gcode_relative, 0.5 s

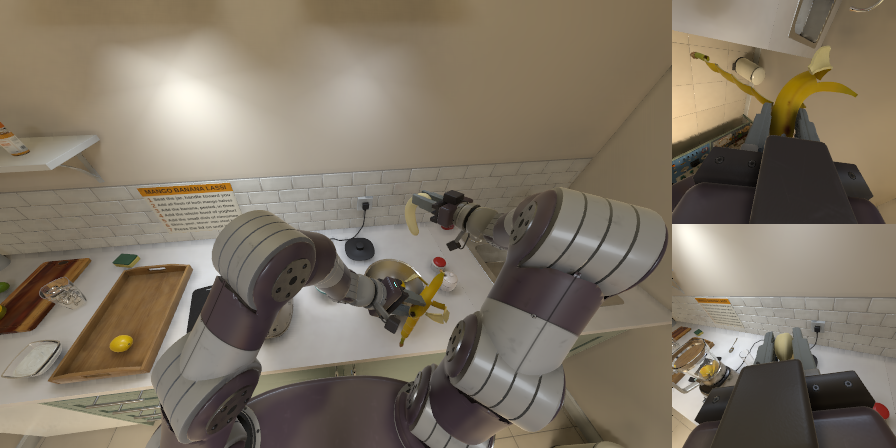R 518 -309 1485, 88 42 -21, 43 -90 -1, 25. L 283 -242 1315, -2 -84 -54, 15 -54 83, 36. Base. Head -6 43. Camera 24 -15 1870, 73 -7 -68, -10 -99 0

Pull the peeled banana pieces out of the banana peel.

T1 G91 G1 X-0.1 Y-0.1 Z0.0 A0.0 B0.0 C0.0 S23.2
T2 G91 G1 X0.0 Y-0.4 Z0.0 A0.0 B0.0 C0.0 S26.4
M100 (base) -1.1 -33.9 -0.1
